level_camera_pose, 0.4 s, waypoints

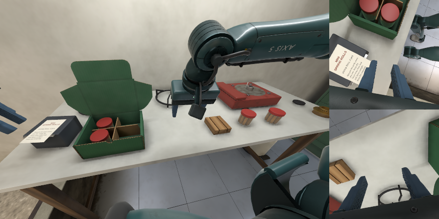R 70 217 287, -3 94 35, -100 0 -7, 66. L -392 195 209, 37 92 12, 33 -1 -94, 28. Base. Head -19 36. Camera 373, 0 58 81, 100 0 0
R518554322497594535400500493066 L402549302537592512533499406028 B500500500 E500500

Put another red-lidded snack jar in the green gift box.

R554553330501594534400501499066 L402549302536592512533499406028
